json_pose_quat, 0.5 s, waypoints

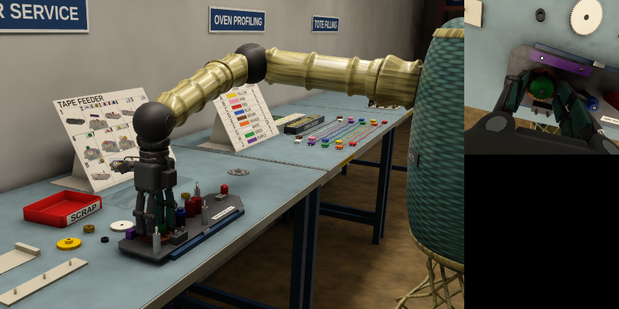R 745 -22 59, 0 0 -100, -47 -89 0, 54. Base. Camera 550 985 488, 3 -97 -25, -100 -3 2
{"arm": {"position": [0.745, -0.022, 0.059], "rotation": [0.002, 0.971, -0.240, -0.001], "gripper": 0.054}, "base": [0.000, 0.000, 0.000]}

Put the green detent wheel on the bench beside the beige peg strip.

{"arm": {"rotation": [0.001, 0.971, -0.239, -0.001], "gripper": 0.031}}
